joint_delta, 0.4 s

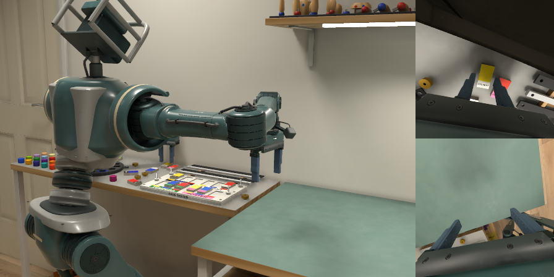R joints 105 84 -99 118 -86 94 -64, 361 -383 163, 1 -1 -100, -99 -14 0, 110. L joints 73 47 -79 68 80 -84 45, 554 357 33, 1 0 -100, 41 -91 0, 40. Torso joints 361. Base. Camera -618 -1192 514, 66 72 -19, 74 -68 1

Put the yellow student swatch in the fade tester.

L486495499491495515496483 B500500500
